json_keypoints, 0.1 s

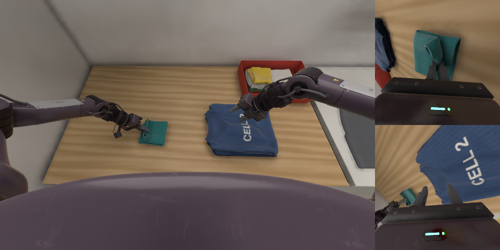R 470 -222 180, 20 35 -91, -46 -79 -41, 50. L 464 222 31, -4 -59 -81, 5 81 -59, 7. Base. Head 0 62. Camera 120 0 747, 47 0 -88, 0 -100 0
{"right": {"points": [446.1, -264.8, 289.3, 486.5, -194.8, 194.0, 454.5, -250.1, 165.5]}, "left": {"points": [468.7, 292.9, 128.4, 465.0, 233.1, 23.6, 463.6, 211.6, 39.3]}, "base": [0.0, 0.0, 0.000], "head": [0.001, 1.082]}

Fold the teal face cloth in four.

{"right": {"points": [446.1, -264.9, 289.2, 486.5, -194.7, 194.0, 454.6, -249.9, 165.4]}, "left": {"points": [468.6, 292.8, 128.4, 465.4, 239.6, 18.6, 463.1, 204.4, 44.5]}}
